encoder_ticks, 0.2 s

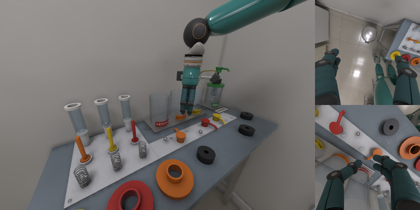R joints 70 99 -76 122 91 -67 -76, 348 -392 123, 0 0 -100, -43 90 0, 25, tips 0 -22 146, 12 21 147, -12 21 147. L joints 116 75 -86 88 -68 98 -51, 489 290 369, 0 0 -100, 0 -100 0, 126, tips 0 75 145, 12 -74 147, -12 -74 147. Torso joints 472. Base. Head -45 24. Camera 173 -65 294, 65 -64 -41, -70 -71 0
2843,3178,1180,3437,3083,1287,1185,25,0,-22,146,12,21,147,-12,21,147,3371,2896,1073,3049,1275,3158,1463,126,0,75,145,12,-74,147,-12,-74,147,472,0,0,2048,1540,2320

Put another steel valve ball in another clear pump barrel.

2778,3230,1149,3438,3061,1370,1129,25,0,-21,146,12,21,147,-12,21,147,3371,2895,1073,3049,1275,3159,1463,126,0,75,145,12,-74,147,-12,-74,147,472,0,0,2048,1541,2321
